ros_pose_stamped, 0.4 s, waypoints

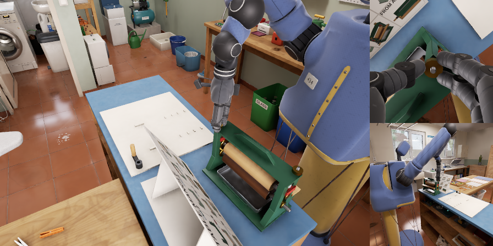R 560 24 1108, 0 -1 -100, -54 -84 1, 15, tips 0 -20 176, 15 16 178, -15 19 178. Base. Camera 830 580 1595, -21 -75 -62, -96 27 0
pose: {position: {x: 0.5596, y: 0.0243, z: 1.1085}, orientation: {x: 0.960, y: -0.280, z: 0.001, w: 0.004}}
gripper: {position: 0.0150}
thumb: {thumb_x: 0.0000, thumb_y: -0.0197, thumb_z: 0.1761}
index: {index_x: 0.0152, index_y: 0.0164, index_z: 0.1779}
middle: {middle_x: -0.0152, middle_y: 0.0191, middle_z: 0.1778}
base: {forward: 0.0000, left: 0.0000, turn_left: 0.000}

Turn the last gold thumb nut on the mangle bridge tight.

pose: {position: {x: 0.5583, y: 0.0234, z: 1.1091}, orientation: {x: 0.774, y: -0.633, z: 0.002, w: 0.005}}
gripper: {position: 0.0000}
thumb: {thumb_x: 0.0000, thumb_y: -0.0021, thumb_z: 0.1689}
index: {index_x: 0.0152, index_y: 0.0037, index_z: 0.1729}
middle: {middle_x: -0.0152, middle_y: 0.0044, middle_z: 0.1725}
base: {forward: 0.0000, left: 0.0001, turn_left: 0.000}
